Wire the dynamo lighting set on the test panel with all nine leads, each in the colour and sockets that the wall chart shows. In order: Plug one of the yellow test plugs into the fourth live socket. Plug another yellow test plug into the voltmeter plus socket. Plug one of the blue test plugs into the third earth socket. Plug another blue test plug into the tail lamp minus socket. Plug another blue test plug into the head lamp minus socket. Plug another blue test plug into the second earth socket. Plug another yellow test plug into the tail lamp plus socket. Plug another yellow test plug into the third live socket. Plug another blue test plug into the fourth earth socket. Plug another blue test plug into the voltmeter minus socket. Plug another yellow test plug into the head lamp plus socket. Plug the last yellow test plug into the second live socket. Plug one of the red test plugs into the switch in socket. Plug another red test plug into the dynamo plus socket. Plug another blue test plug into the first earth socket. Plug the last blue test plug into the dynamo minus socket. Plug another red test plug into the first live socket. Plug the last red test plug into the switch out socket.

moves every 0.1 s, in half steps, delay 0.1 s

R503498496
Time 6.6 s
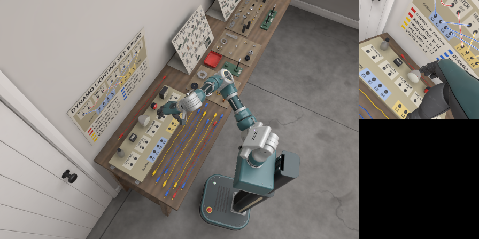C562 R497793407501600499403501525096t515488623i521606624m504606625r487607622l472604602e567778460

Rm500498500
Ri498500500m500481499r500489501l500498501
R501500497i496500500m500456485r500458494l502476507
Ri495500500m502445462r502437467l506446496
Rm502460457r503450448l507439468
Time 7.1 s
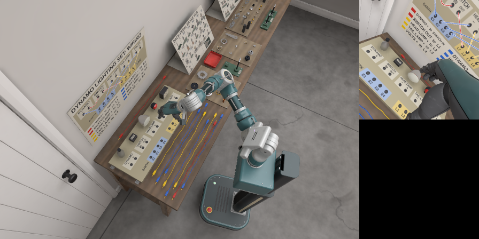C562 R497793407501600499403501525091t515488623i519605624m504583622r487589622l472597606e567778460

Ri498500500m502483469l505462455
Rl501489465
Rm500499494l500500486
Rm500500496r500501495l501500495
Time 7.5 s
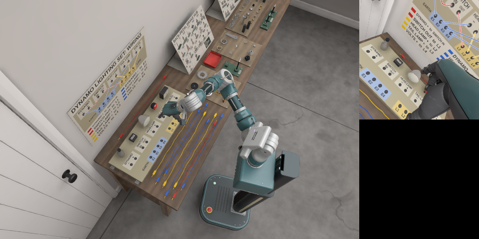C562 R497793407501600499403501525071t515488623i516605624m506544579r490539571l479538566e567778460

Rl501501497 B502503494
Rr500500498l501500498 B507511480
Rr500500499l500501499 B513522461
B519531446
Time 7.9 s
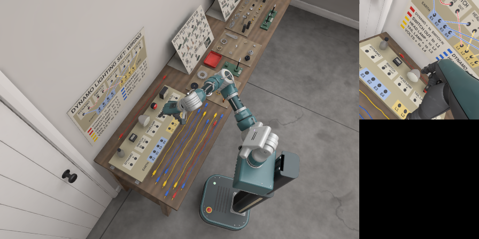C562 R498793408501600499404501527072t515488623i515605624m506544575r490540567l479538560e568778460

B522535438
B523535439
B519530447
B513520463
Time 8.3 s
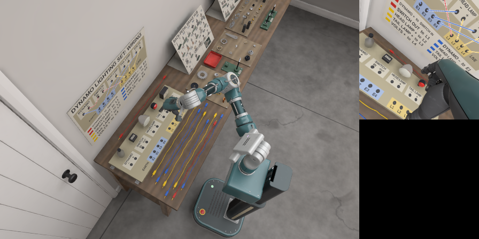C562 R497793414501600499410501543072t515488623i515606624m506544575r490540566l479539560e576778455

B506508483
hold
hold
hold
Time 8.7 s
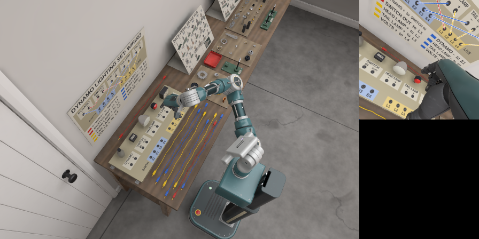C562 R498793418500600499413501549072t515488623i515606624m506544575r490540566l479539560e580779453

hold
hold
hold
hold
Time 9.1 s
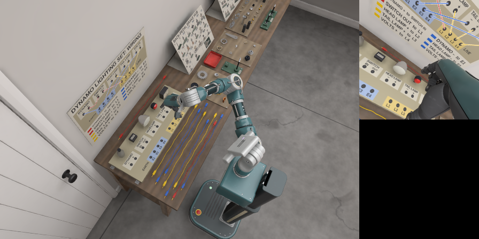C562 R498793418500600499413501549072t515488623i515606624m506544575r490540566l479539560e579778453

hold
hold
hold
R501498497
R501490497e503494501
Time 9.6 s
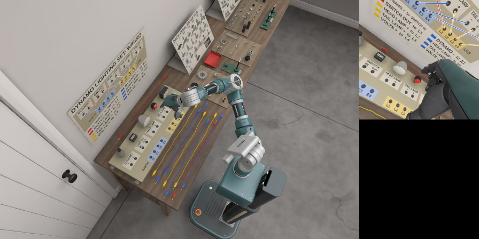C562 R498793418500600499413501549072t515488623i515606624m506544575r490540566l479539560e579778453

R501480497e503482501
R502470495e501472502
R502460495e501464502
R501452497e501458502
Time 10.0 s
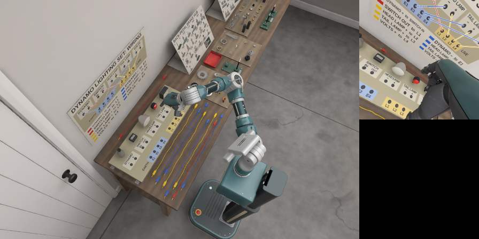C562 R498788418500600499413501549072t515488623i515606624m506544575r490540566l479539560e579775453

R501444497e502452499
R501448497e502456499
R502458495e501462502
R501458497e501460502
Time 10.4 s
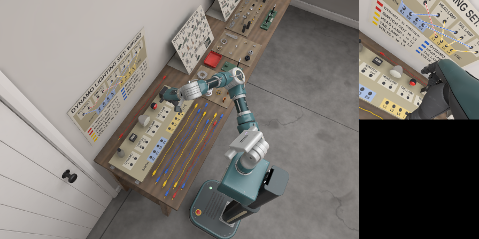C562 R498778418500600499413501549072t515488623i515606624m506544575r490540566l479539560e579765453

R501454497e503456501
R501456497e503460501
R502460495e501464502
R500458496e501460502
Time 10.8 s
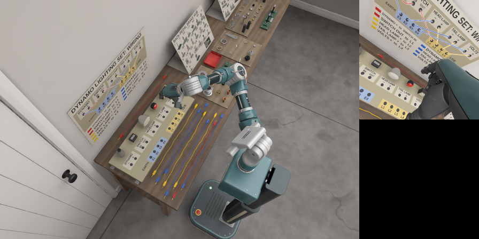C562 R498769418500600499413501549072t515488623i515606624m506544575r490540566l479539560e579756453

R501454497e503456501
R501452497e503458501
R503456496e503460501
R502460495e503462501
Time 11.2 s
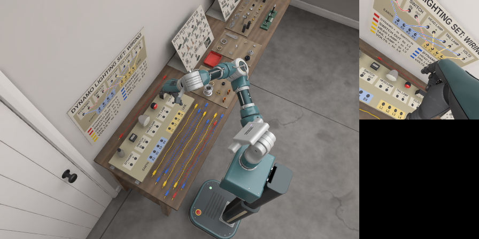C562 R498760418500600499413501549072t515488623i515606624m506544575r490540566l479539560e579747453

R500462496e503464501
R501462497e501466502
R501458497e501462502
R503458496e504460503
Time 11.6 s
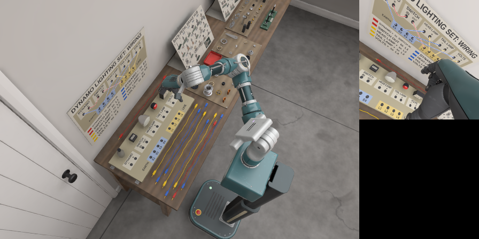C562 R498752418500600499413501549072t515488623i515606624m506544575r490540566l479539560e579739453

R502456495e503458501
R502456495e503460501
R500460496e503462501
R501462497e504466503
